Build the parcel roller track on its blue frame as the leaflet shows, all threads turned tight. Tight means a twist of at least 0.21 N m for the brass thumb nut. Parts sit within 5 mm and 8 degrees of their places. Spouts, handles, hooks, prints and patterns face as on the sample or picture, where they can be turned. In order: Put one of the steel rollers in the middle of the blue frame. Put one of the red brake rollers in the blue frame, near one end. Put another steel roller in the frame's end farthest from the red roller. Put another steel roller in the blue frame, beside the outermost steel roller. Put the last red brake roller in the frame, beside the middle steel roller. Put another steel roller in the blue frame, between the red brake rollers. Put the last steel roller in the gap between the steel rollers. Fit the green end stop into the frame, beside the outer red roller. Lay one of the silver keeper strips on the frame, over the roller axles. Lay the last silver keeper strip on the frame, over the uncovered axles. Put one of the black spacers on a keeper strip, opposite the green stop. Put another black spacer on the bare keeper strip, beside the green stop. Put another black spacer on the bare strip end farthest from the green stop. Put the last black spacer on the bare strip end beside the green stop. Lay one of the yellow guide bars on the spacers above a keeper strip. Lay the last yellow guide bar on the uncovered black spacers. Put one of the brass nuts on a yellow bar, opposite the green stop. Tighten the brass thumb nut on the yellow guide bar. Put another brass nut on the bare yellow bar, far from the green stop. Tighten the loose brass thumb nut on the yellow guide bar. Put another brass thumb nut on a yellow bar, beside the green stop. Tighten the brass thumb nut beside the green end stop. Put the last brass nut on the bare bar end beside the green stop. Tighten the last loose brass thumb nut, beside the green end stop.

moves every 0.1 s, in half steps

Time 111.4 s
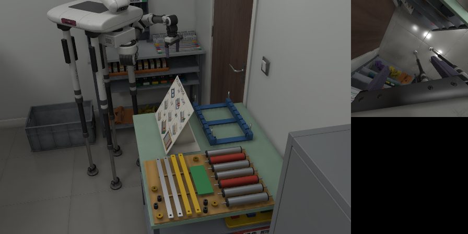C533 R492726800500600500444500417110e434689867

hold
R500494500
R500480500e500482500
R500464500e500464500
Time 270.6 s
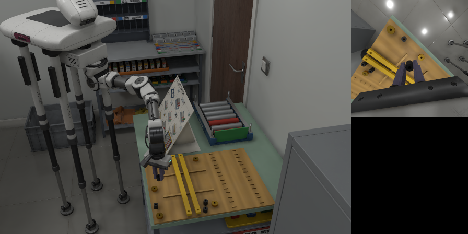C533 R477757531501600500409501541019e458692619

R509392538e513436540
R509396547e513432548
R512404558
R513412568e527460568
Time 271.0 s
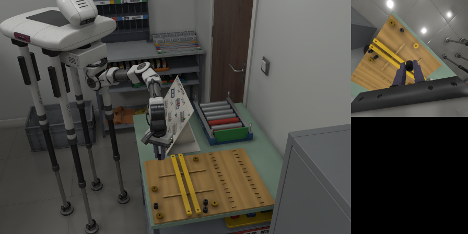C533 R479736541501600500409501541019e461679629

R515420580e535480580
R519428587e534482584
R521438594e531482590
R521448599e528488593
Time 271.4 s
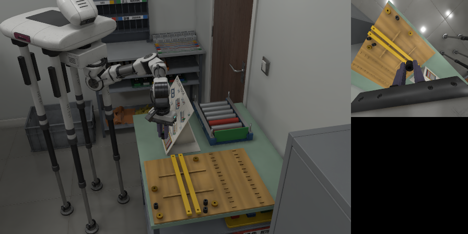C533 R482722559500600500409501541019e468674646

R520458605e523490599
R522468609e515484602
R523474611e508482603
R523482611e502486603
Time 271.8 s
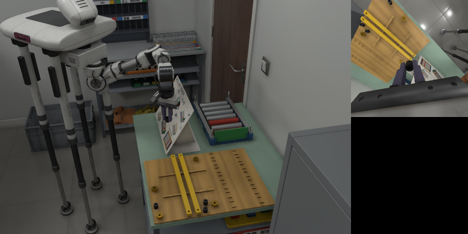C533 R487715582500600500409500541019e471671668

R523488611e498492602
R520492605e494496597
R517496584e493500576
R510498557e492500552
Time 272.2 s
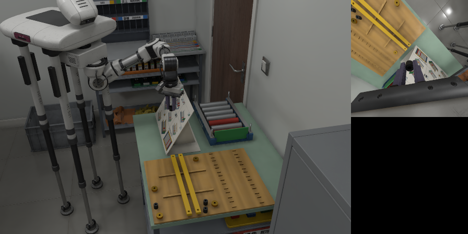C533 R491713601500600500409500541019e470670687

R507500527
R503500509
hold
hold
B498502499
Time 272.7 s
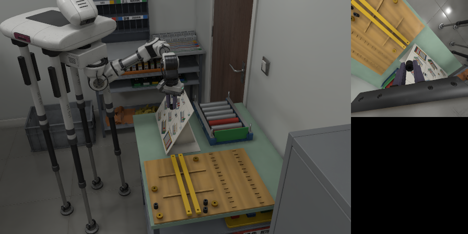C533 R491713603500600500409500541019e470670690

B494509498
B487518496
B481527494
B476533492
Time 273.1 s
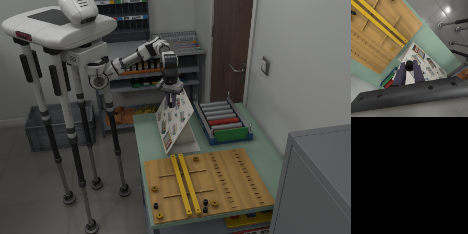C533 R490714609500600501409499542019e469670697

B473537491
B473537491
B475535491
B479529492
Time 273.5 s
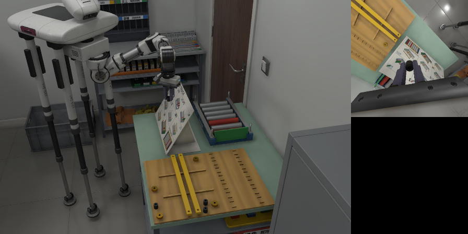C533 R487713625500600500410500544019e468670712

B484522494
B491512497
B497506502
B502508514
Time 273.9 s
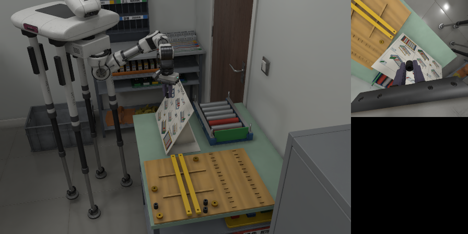C533 R486713631500600500411500545019e468670719

R501502499 B504516530
B504526545
B504533556
B504537561
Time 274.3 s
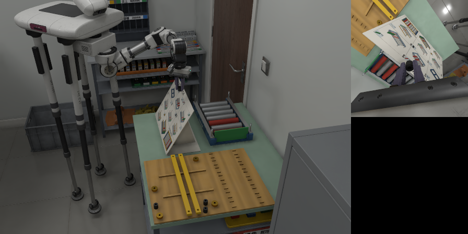C533 R505714655500600501406500534019e477670740

B504537561
B504534556
B503528547
B502519533
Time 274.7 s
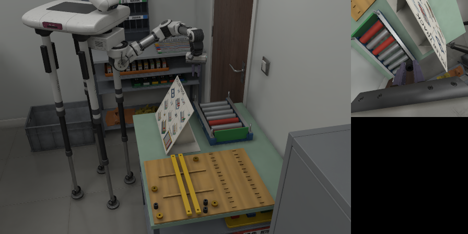C533 R527714694499600500402499519019e485670773

B501509516
hold
hold
hold
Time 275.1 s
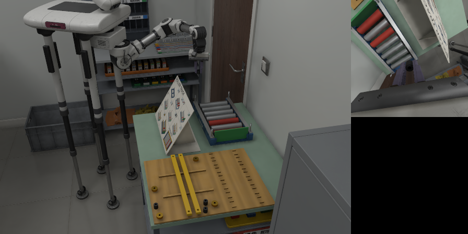C533 R530714700500600500401500516019e486670779

hold
hold
hold
R514500508500498500500
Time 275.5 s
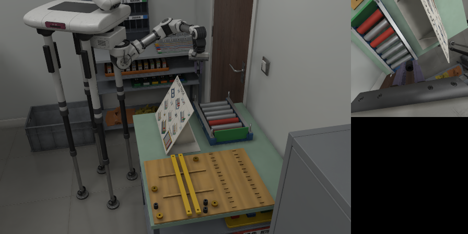C533 R530714700500600500401500516019e486670779

R530500522500494500500
R556502540500490500500
R575506552500488500500e504510503
R586510560500486500500e506512499
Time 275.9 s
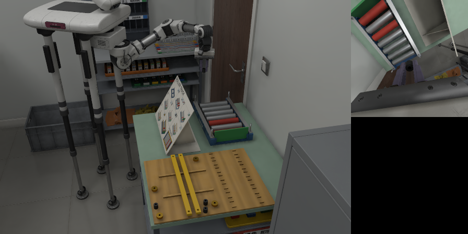C533 R540714707499600500401499510019e487672779

R589514563500484500500e511514491
R589520563502484499500
R587526562501484497500
R583538559501484497500
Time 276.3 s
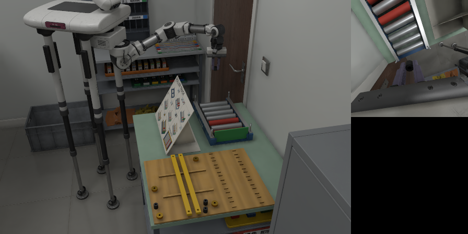C533 R558718720499600500400499499019e490676777

R581546556499484498500e521530479
R576560551500484500500e520534475
R569570546502484499500
R556584540502484499500
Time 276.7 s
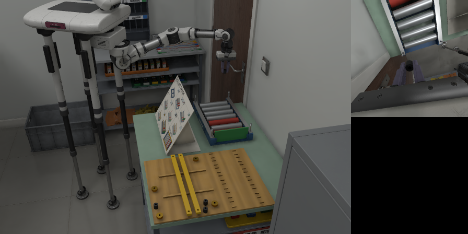C533 R574729731499600500401499487019e494684772

R547592531501484497500
R533598523499484498500e515548494
R524596514499486498500
R514578508500488500500
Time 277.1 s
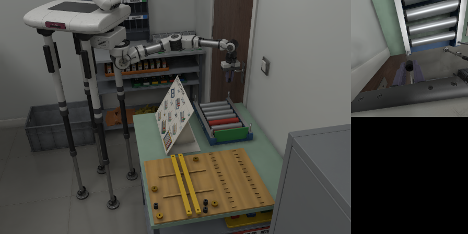C533 R581749736499600500403500476019e497694770

R506554503500492500500
R501526502
hold
hold
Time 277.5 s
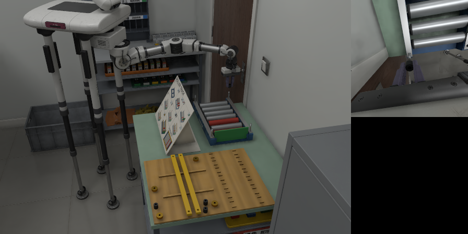C533 R582756737499600500404500473019e498698770

hold
R500508500
R500520500
R500530500
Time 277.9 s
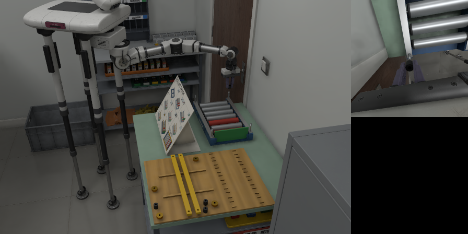C533 R582759737499600500404499473019e498699771

R500532500
R500528500
R500520500
R500512500
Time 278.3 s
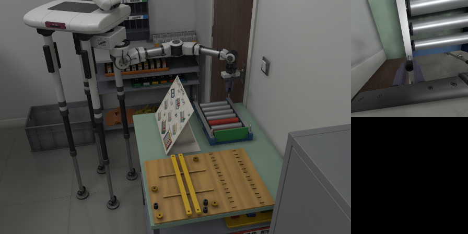C533 R582764737499600500404499473019e498702771

R500508500
hold
hold
hold
R500506500
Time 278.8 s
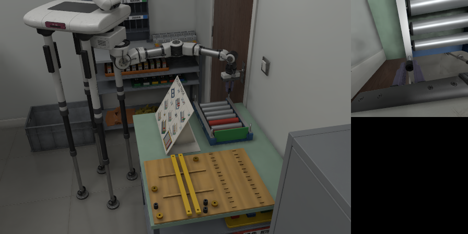C533 R582765737499600500404500473019e498703771

R500512500e498500501
R500516500
R502514499
R501512497
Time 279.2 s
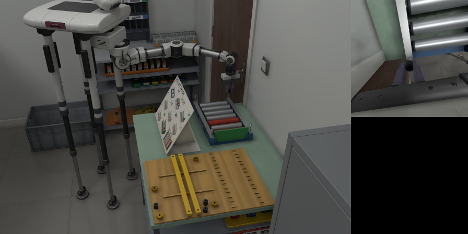C533 R582767737499600500404500473019e498704771

hold
R502502499
R502502504
hold
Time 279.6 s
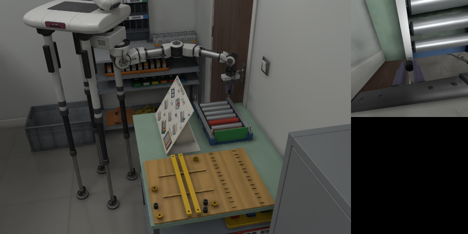C533 R582768737499600500404499473019e498704770

R497502504
R497502502
R497502499
R499504498
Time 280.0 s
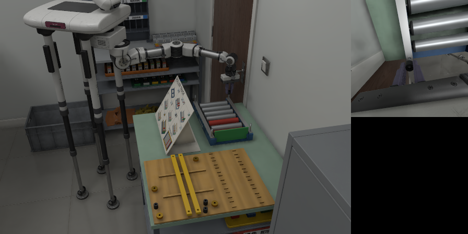C533 R582768737500600500404500473019e498704771

R502506499
hold
hold
hold
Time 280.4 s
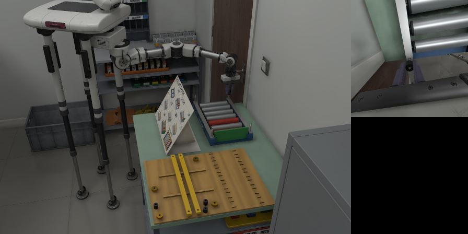C533 R582769737499600500404499473019e498705771

R500508500
R500518500
R500530500
R500532500
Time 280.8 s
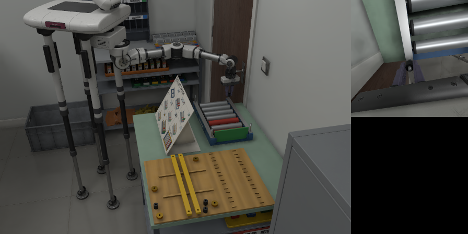C533 R582773737499600500404499473019e498706771

R500528500
R500516500
R500506500
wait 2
R500500500500500500510
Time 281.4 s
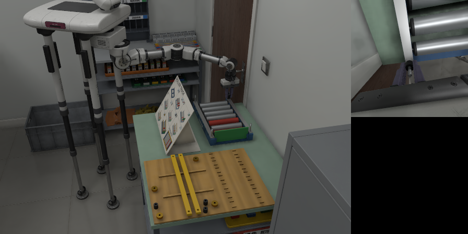C533 R582776737499600500404500473019e498709771

R500500500502500499506
hold
hold
hold
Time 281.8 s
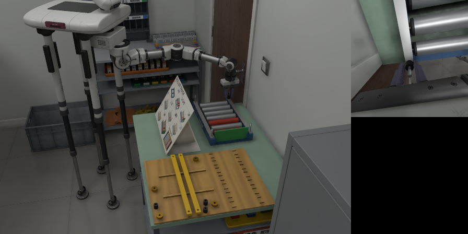C533 R582776737500600501404500473025e498709771

hold
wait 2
R500490500
R500476500
R500456500e500472500
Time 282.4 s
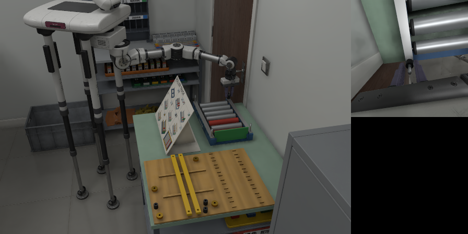C533 R582773737500600501404500473025e498708771

R500440500e497462502
R500428500e497458499
R500426500498500501500
R500440500
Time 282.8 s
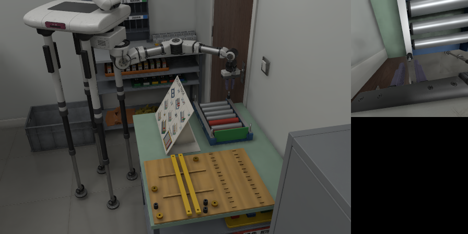C533 R582759737500600500404500473025e498700771

R499458498
R500478500
R500492500
hold
hold
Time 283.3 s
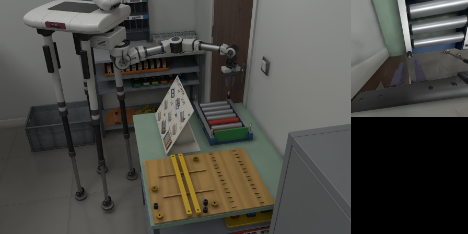C533 R582755737500600500404500473025e498697770

B500498499
B498493498
B496485496
B495477494
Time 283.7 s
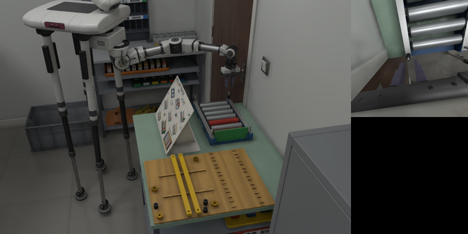C533 R581755734499600500404500474025e496697767

B494471492
B492466491
B491462490
B490459489
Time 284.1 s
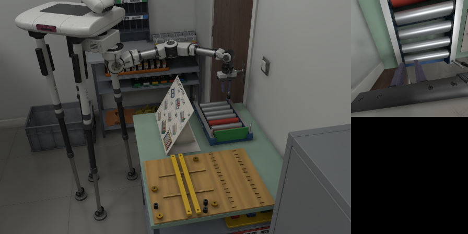C533 R572755716500600500403500476025e489697752

B490459489
B491460489
B492463490
B492467491
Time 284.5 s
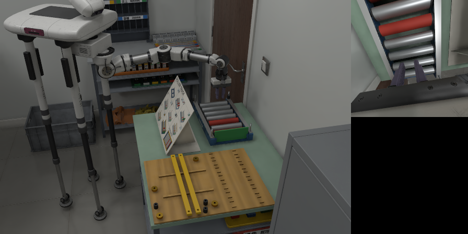C533 R562755697500600500402500479025e479697733

B493473492
B495479494
B497487496
B499494499
